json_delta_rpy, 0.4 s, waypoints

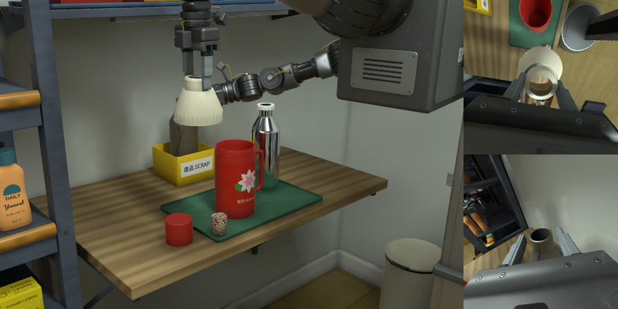R 794 -51 252, 65 74 -17, 75 -66 0, 60. L 472 201 386, 1 -1 -100, -99 17 -1, 58. Base. Camera -328 975 588, 63 -70 -32, -74 -67 0

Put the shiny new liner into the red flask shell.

{"right": {"position": {"x": -117.2, "y": -92.5, "z": 63.1}, "rotation": {"roll": 0.3, "pitch": -0.4, "yaw": -2.2}}, "left": {"position": {"x": -0.6, "y": -1.2, "z": 0.6}, "rotation": {"roll": 0.1, "pitch": 0.0, "yaw": 0.0}, "grip": 0.42}, "base": {"forward": 0.1, "left": 0.0, "turn_left": 0.0}}
